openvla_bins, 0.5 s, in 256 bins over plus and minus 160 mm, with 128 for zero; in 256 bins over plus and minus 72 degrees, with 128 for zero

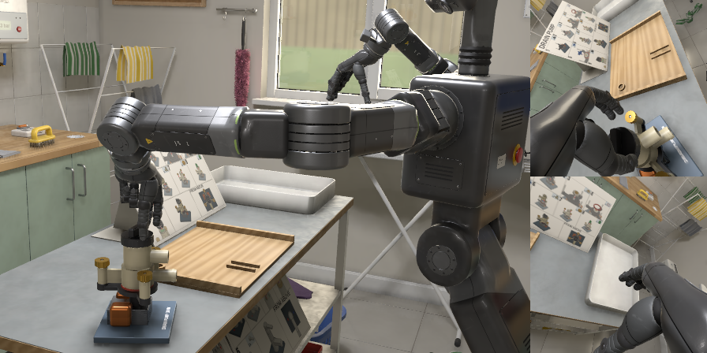R 229 -215 1676, -4 97 23, -79 -17 59, 96, tips 15 -12 123, 21 106 124, 4 106 125, -13 107 122, -28 104 102. L -211 88 1100, -4 97 23, -1 23 -97, 61, tips 15 -8 124, 23 -83 126, 6 -83 125, -10 -42 56, -22 -41 51. Base. Camera 539, 4 -97 -23

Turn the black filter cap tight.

128 128 128 128 128 128 255 128 128 128 128 128 128 128 128 128 128 128 128 128 128 128 103 127 128 129 103 122 166 128 128 128 128 128 128 128 127 129 128 128 132 128 128 131 128 128 128
